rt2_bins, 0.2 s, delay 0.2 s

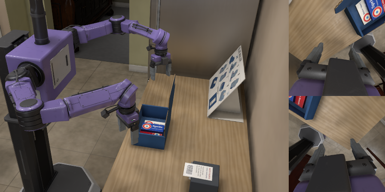R 526 -271 196, 4 4 -100, 71 -70 0, 86. L 570 244 199, 5 -6 -100, -73 -68 0, 86. Base. Camera 781 -1257 1031, -16 83 -54, 98 21 3

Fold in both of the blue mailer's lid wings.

0 153 149 141 134 125 144 23 140 117 139 120 123 116 19 128 128 128
